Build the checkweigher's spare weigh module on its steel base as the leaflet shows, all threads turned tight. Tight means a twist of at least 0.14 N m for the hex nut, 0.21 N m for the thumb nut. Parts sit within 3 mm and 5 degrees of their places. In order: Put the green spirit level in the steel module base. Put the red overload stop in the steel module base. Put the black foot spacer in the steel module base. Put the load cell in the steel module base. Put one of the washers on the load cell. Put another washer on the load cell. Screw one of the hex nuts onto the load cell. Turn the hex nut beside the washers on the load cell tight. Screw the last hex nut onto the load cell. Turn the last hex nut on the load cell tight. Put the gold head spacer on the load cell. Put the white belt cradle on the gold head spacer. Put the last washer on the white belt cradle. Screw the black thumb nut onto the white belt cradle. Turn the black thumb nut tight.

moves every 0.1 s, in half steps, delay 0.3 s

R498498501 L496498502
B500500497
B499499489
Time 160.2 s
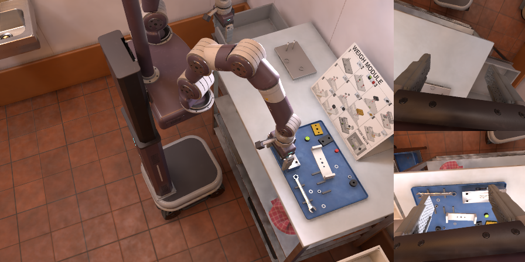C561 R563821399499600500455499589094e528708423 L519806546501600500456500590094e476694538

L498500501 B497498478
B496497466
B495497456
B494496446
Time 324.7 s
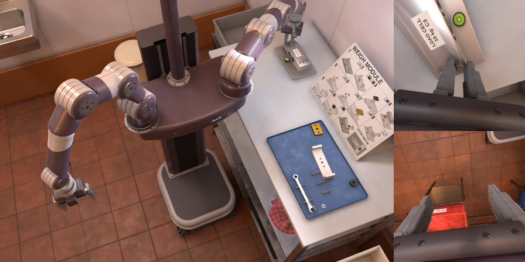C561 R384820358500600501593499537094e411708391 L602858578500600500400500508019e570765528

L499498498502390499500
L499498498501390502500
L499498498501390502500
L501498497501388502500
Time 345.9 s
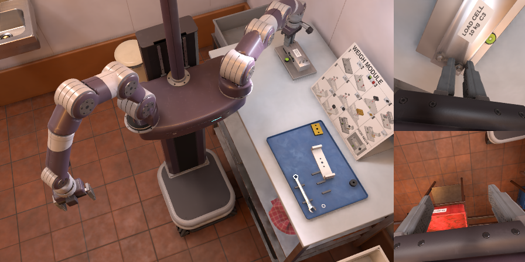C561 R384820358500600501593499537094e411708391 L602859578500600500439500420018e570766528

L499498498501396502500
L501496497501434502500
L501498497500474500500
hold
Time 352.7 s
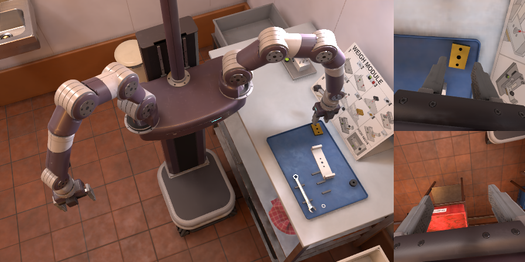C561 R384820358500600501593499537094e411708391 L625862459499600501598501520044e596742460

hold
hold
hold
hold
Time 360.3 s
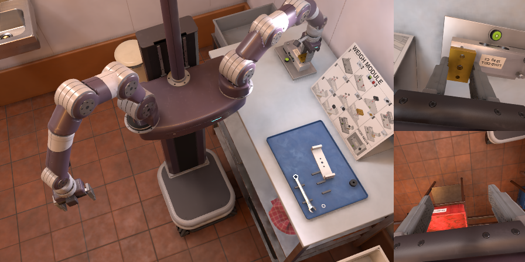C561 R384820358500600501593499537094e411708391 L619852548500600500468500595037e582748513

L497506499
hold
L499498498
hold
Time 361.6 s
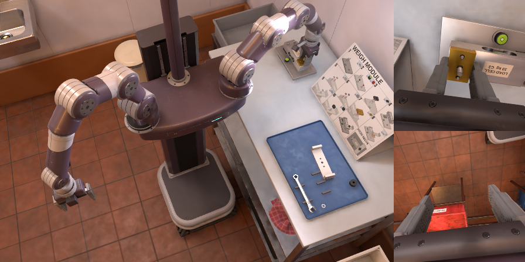C561 R384820358500600501593499537094e411708391 L619859548500600500468500595037e583754514

L499498498500500500510
hold
L499498498
hold
L499494498
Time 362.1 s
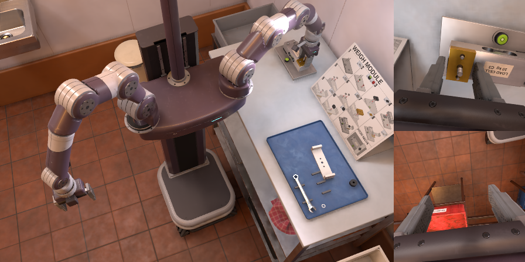C561 R384820358500600501593499537094e411708391 L619859548500600500468500595047e583754514

L499478498
L499456498
L500426496500498500500
L501406488500496500513
L501416457500486500500
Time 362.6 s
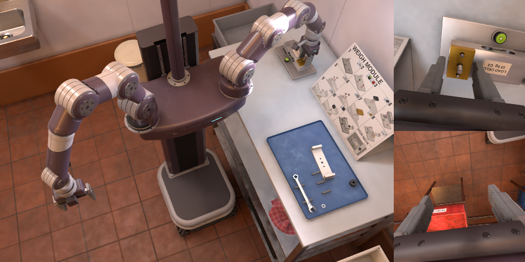C561 R384820358500600501593499537094e411708391 L619855548500600500468500595047e582750513

L500442424500476500500
L503478398499468503500
L504504386499464503500
L502518383498464501500
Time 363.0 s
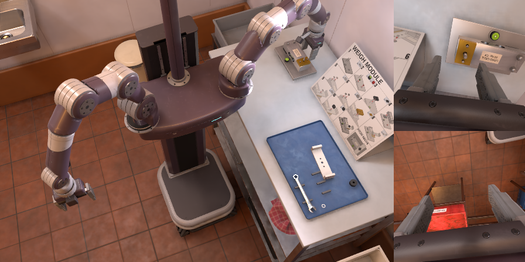C561 R384820358500600501593499537094e411708391 L619839540501600501459500591060e580734507

L503520385498464501500
L503522385498464501500
L503522385500462500500
L501522386500462500500
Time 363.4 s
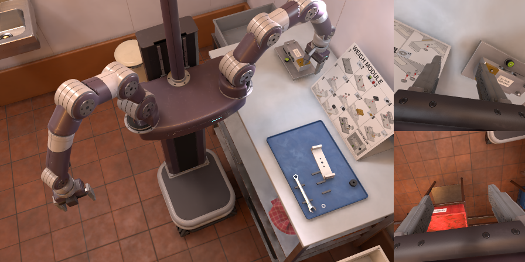C561 R384820358500600501593500537094e411708391 L620841517500600501437500578060e584729495

L501520386498464501500
L503522385498464501500
L503522385500464500500
L504522386499462498500
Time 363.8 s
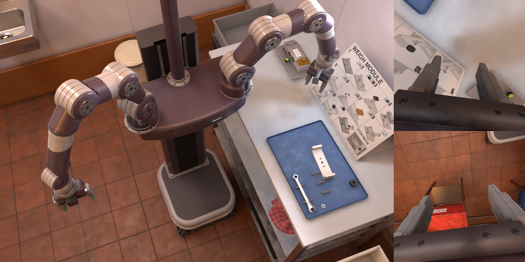C561 R384820358500600501593499537094e411708391 L621846493500600501419499558060e588729482

L502522387497462499500
L502522387497464499500
L503522385500464500500
L504522386500464500500
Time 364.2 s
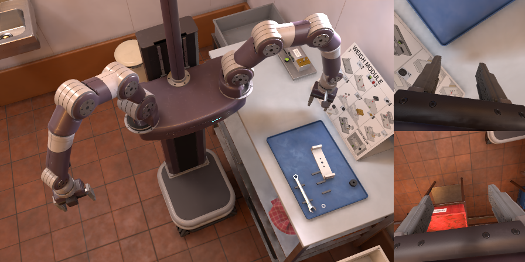C561 R384820358500600501593499537094e411708391 L622851469500600501406499534060e591731467

L504522386499462498500
L504522386497462499500
L502522387497464499500
L502522392497466499500
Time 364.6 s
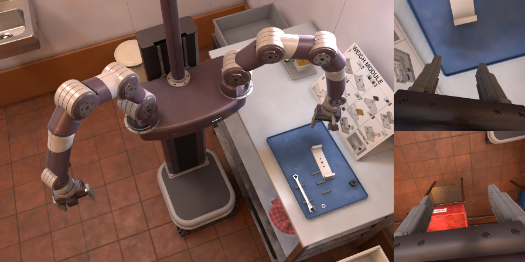C561 R384820358500600501593499537094e411708391 L623855446500600501400499509060e593736450

L504524400499468498500
L503530429499476498500
L501530462497488499500
L498520487
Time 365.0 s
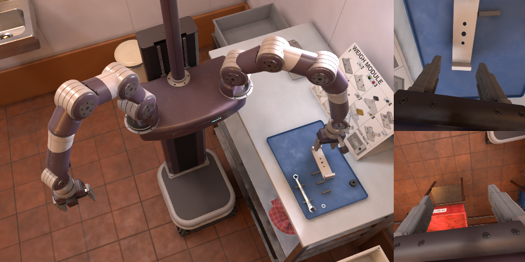C561 R384820358500600501593499537094e411708391 L623860423500600501401500484060e592742435

L499506498498498501500
L498500501
hold
hold
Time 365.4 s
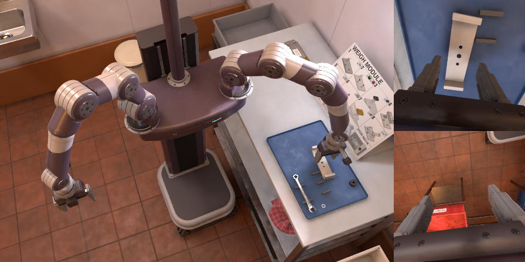C561 R384820358500600501593499537094e411708391 L623864418499600500402499478060e592747432

hold
hold
L500498504
hold
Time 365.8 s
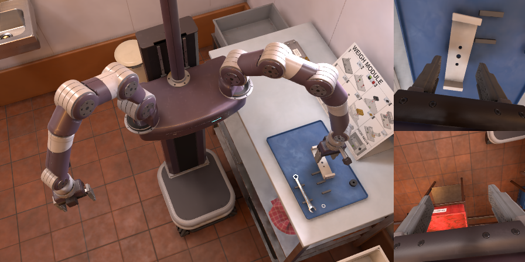C561 R384820358500600501593499537094e411708391 L623864418499600500403499478060e592747432

hold
hold
L498514501
L498532501
L499542498
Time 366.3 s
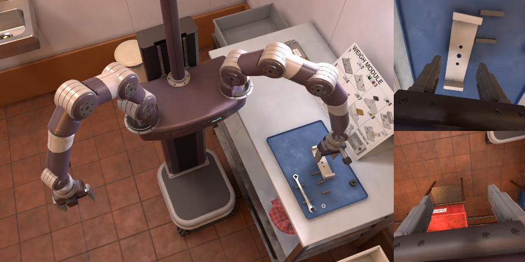C561 R384820358500600501593499537094e411708391 L623864418499600500403499478060e592747432

L500542500499500498500
L500534500
L498522501
L498508501
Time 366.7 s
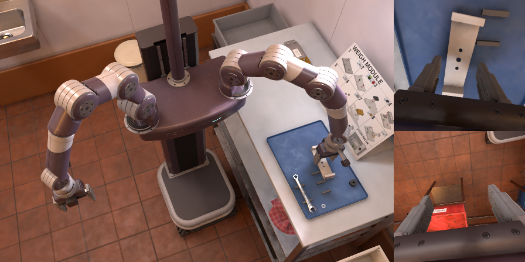C561 R384820358500600501593499537094e411708391 L623871418499600500403499478060e594754431

hold
L501498502
L501498502500500500460
L499498503500500500460
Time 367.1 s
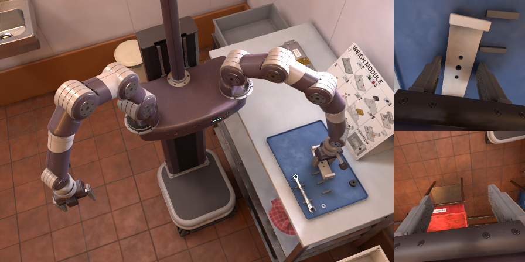C561 R384820358500600501593499537094e411708391 L623876418500600500403500478060e594757431

L498498501500500500460
L498498501500500500490
L499498503500500500490
L499498503500500500490
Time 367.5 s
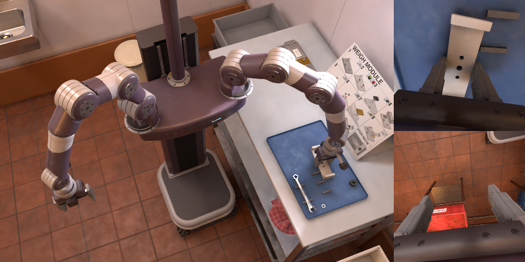C561 R384820358500600501593499537094e411708391 L623876418500600500403500478043e594757431

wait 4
L501478502
L499456507
L497440535500510500500
L494436565500520500500
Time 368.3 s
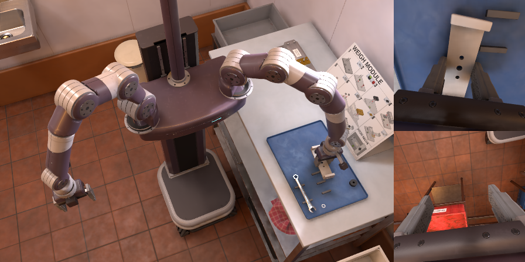C561 R384820358500600501593499537094e411708391 L623875418500600500403500478043e594756431

L495440589500528500500
L492450602501532502500
L494454606501534502500
L494454606501534502500
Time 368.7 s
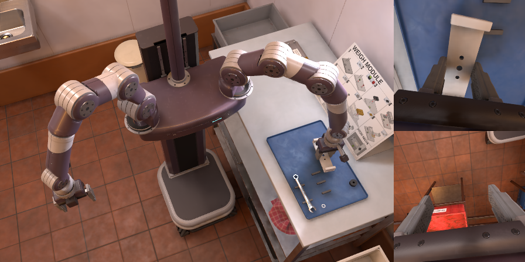C561 R384820358500600501593499537094e411708391 L623863426501600499401501487043e593743440

L494454606501534502500
L492456606501534502500
L492456606501534502500
L492454606502534499500
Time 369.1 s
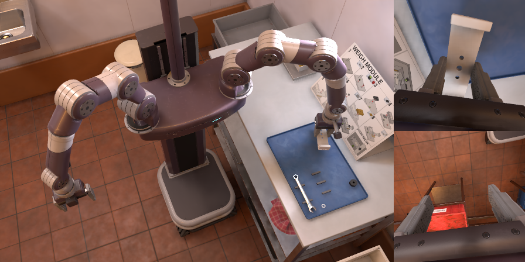C561 R384820358500600501593499537094e411708391 L622854448500600499401500511043e592733455

L495454607502534499500
L495454607501536502500
L495454607501536502500
L494456606503534501500
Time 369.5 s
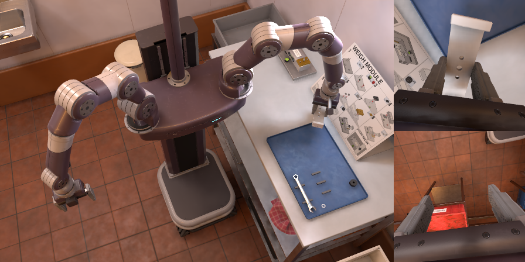C561 R384820358500600501593499537094e411708391 L621845470501600499406501535043e588725469

L496456605502534499500
L497456606500534500500
L495454607500534500500
L495454607503534501500
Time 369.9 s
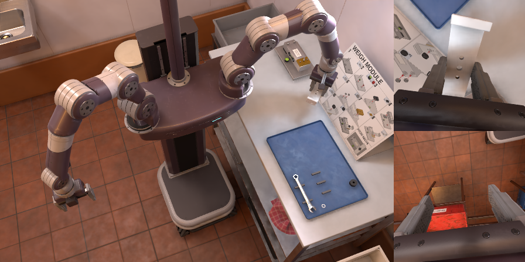C561 R384820358500600501593499537094e411708391 L620835492500600500418500558043e582720482

L494454606503534501500
L495456607501534502500
L495456607500534500500
L496460605502534499500
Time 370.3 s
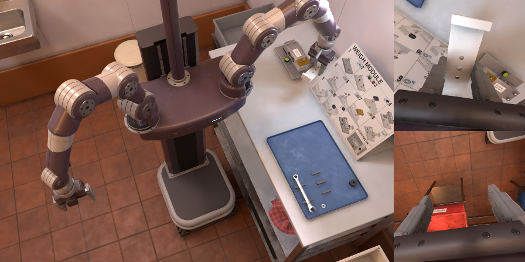C561 R384820358500600501593499537094e411708391 L619826514500600500435501576043e577718492

L496478605502534499500
L494506597502532499500
L496552564502522499500
L499590530
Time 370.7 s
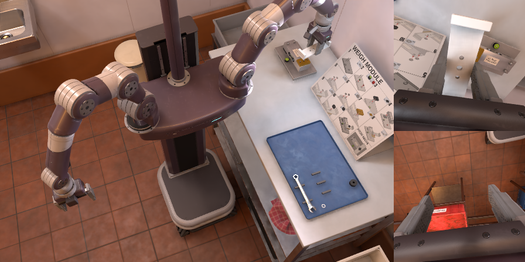C561 R384820358500600501593499537094e411708391 L618818536500600499455501589043e575721503

L499606507503502501500
L500602500
L499580498
L498554496
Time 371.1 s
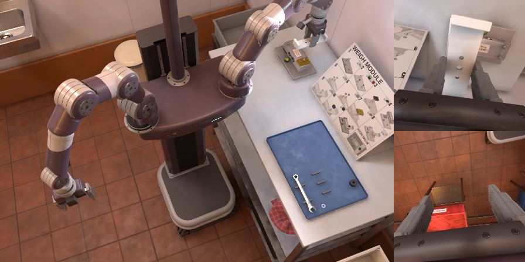C561 R384820358500600501593499537094e411708391 L618830548500600499467501594043e578734510

L498526496
L499508498
hold
hold
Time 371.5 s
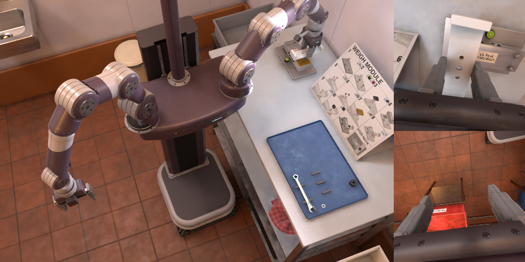C561 R384820358500600501593499537094e411708391 L618845548499600500467500595043e580742512

hold
hold
L498498496
hold
L500498496
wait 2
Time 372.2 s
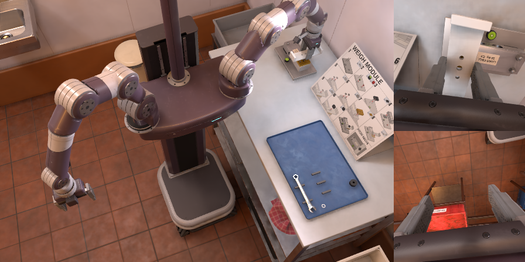C561 R384820358500600501593499537094e411708391 L618846548500600500467500594043e580742512

hold
L497508499
L497518499
L499522498
L500518500
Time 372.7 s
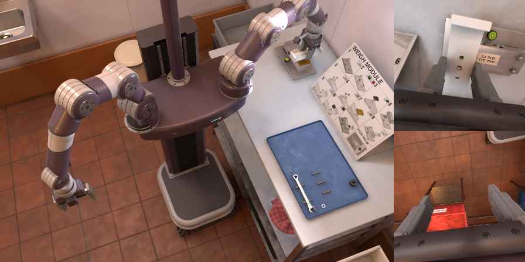C561 R384820358500600501593499537094e411708391 L618847548500600500467500594043e580743512

L499514498
L499510498
L499508498
L499508498
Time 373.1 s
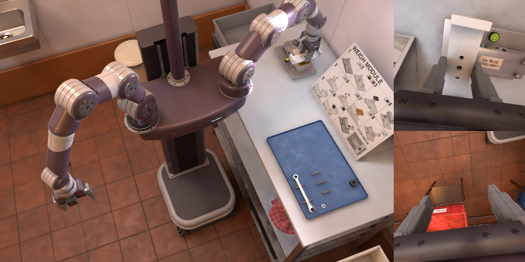C561 R384820358500600501593499537094e411708391 L618851548500600500467500594043e581746513

L499510498
L499514498
L499514498
L499512498
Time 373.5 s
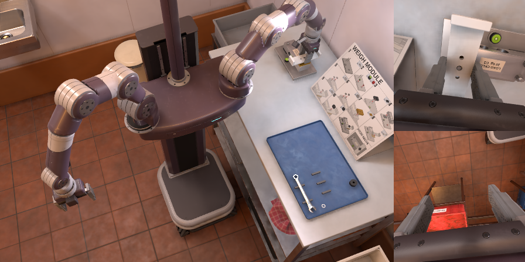C561 R384820358500600501593499537094e411708391 L618854548500600500467500594043e581748513

L499506498
hold
hold
L499498498500502500510
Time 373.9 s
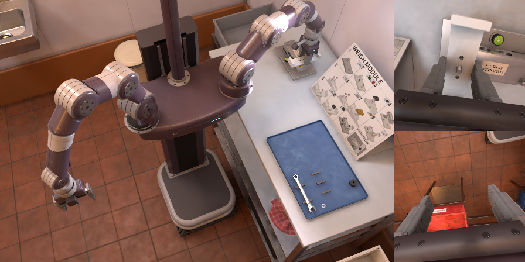C561 R384820358500600501593499537094e411708391 L618856548500600500467500594043e582750513

hold
hold
hold
L500496500
L500478500
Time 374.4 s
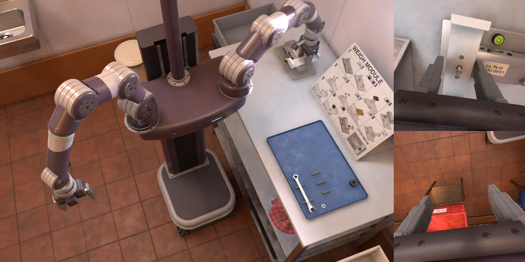C561 R384820358500600501593499537094e411708391 L618856548500600500468500595053e582750513

L499456498500500500479
L500428491
L500414478500504500500
L499430445500510500500
L499462411500516500500
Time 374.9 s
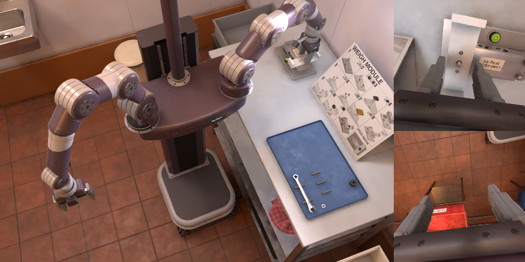C561 R384820358500600501593499537094e411708391 L618848547500600500468500595032e581744512

L498492392498520501500
L500508386498522501500
L500516386498522501500
L500518386498522501500
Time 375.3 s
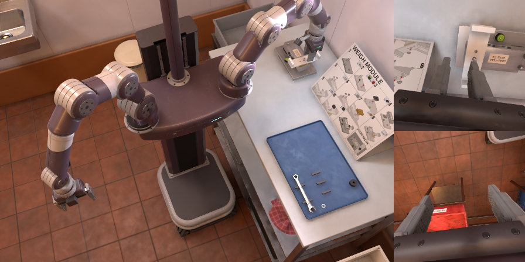C561 R384820358500600501593499537094e411708391 L618839532500600501478499598032e580731503

L498518387498524501500
L498516387498524501500
L498516387498522501500
L497518385498522501500
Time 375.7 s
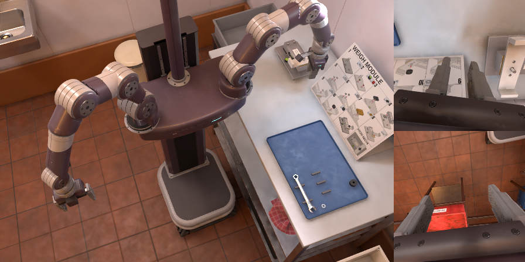C561 R384820358500600501593500537094e411708391 L618843508500600501494499600032e584727491

L500518386498522501500
L500518386497522499500
L498518387497522499500
L499518389499522498500
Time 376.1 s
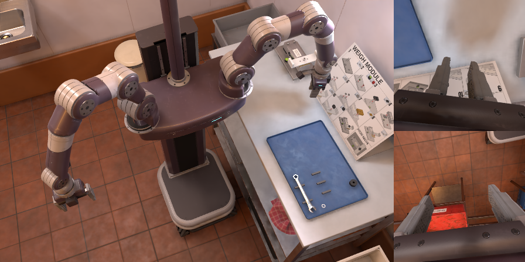C561 R384820358500600501593499537094e411708391 L618846485500600501510499600032e587727477

L499518389500522500500
L500518386498522501500
L500518386498524501500
L500518388497524499500
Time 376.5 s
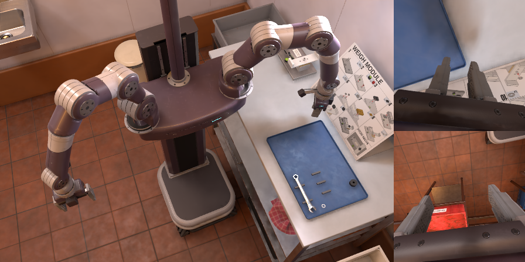C561 R384820358500600501593499537094e411708391 L618850462500600501525499597032e590729461

L499518389497522499500
L499516389497522499500
L500516388497522499500
L500518388498522501500
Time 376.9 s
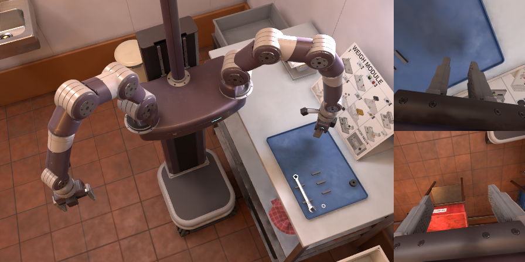C561 R384820358500600501593499537094e411708391 L617854438500600501541499591032e590733445

L500520388498522501500
L500518388497522499500
L500518388497522499500
L499518389497522499500
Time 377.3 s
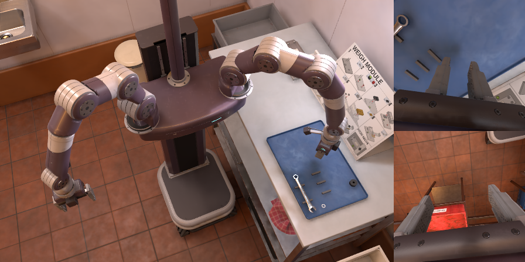C561 R384820358500600501593499537094e411708391 L617858415500600501555499584032e588740430

L499518389498522501500
L501518390498522501500
L500520393497522499500
L500522402497520499500
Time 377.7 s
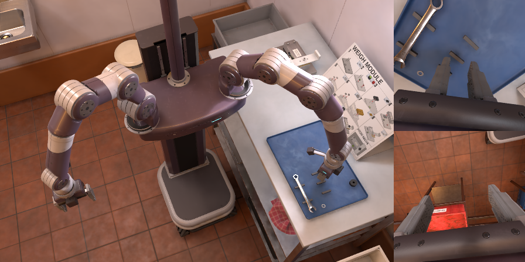C561 R384820358500600501593499537094e411708391 L617861391500600501567499574032e585749416

L499526431497514499500
L500528464497508499500
L500520487
hold
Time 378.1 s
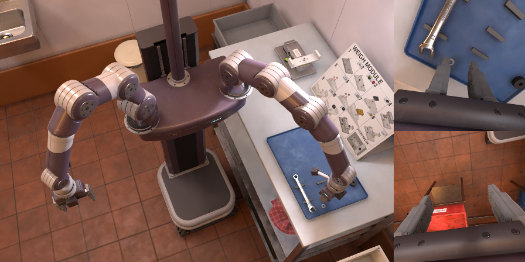C561 R384821358500600501593499537094e411708391 L617866372500600501576499565032e581761407

hold
hold
hold
hold
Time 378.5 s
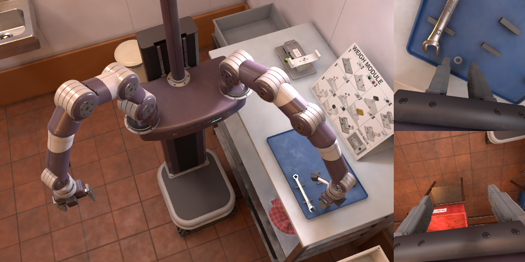C561 R384820358500600501593499537094e411708391 L617869370500600500577500564032e581765407

L502498504
hold
L500498504
hold
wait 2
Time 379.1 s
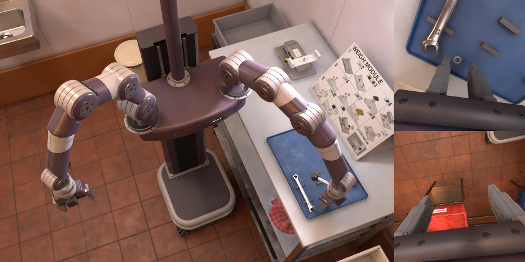C561 R384820358500600501593499537094e411708391 L617869370500600500577500564032e581765407

L497512499500500500497
L496526496
L496530497498500501497
L500524500
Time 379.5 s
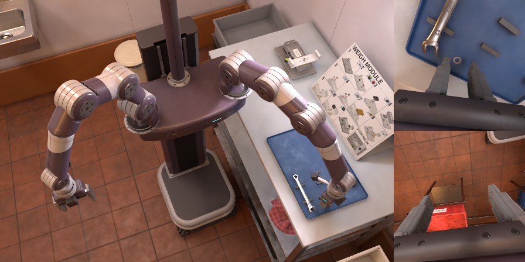C561 R384820358500600501593499537094e411708391 L617870370500600500577500564029e581766407

L501516502500500500497
L499510503
L498504501
hold
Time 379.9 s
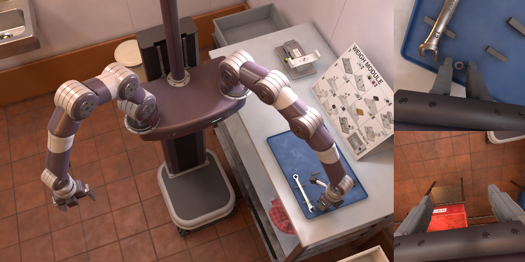C561 R384820358500600501593499537094e411708391 L617875369500600500577500564023e581771406

hold
L498502501500500500497
hold
L499502503500500500497
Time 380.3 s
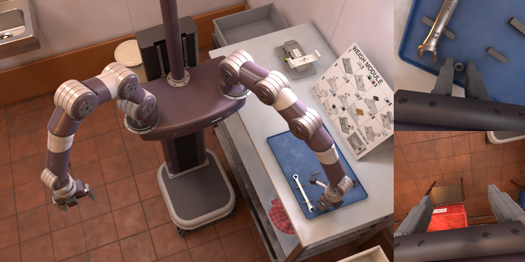C561 R384820358500600501593499537094e411708391 L617876369500600500577500564023e581772406

hold
L499502503500500500497
hold
L499502503500500500497
